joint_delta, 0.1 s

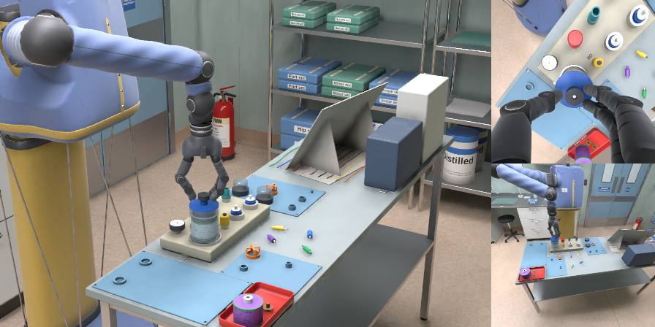R joints 109 42 -117 118 -71 6 125, 665 -218 146, 0 0 -100, 78 63 0, 36, tips 0 -30 176, 15 28 178, -15 28 178. Torso joints 794. Base. Camera 1766 -1876 1052, -46 80 -38, 87 50 0

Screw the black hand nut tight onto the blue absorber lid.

R509496485499511504256501t500499500i500500500m500500500 T502 B500500500
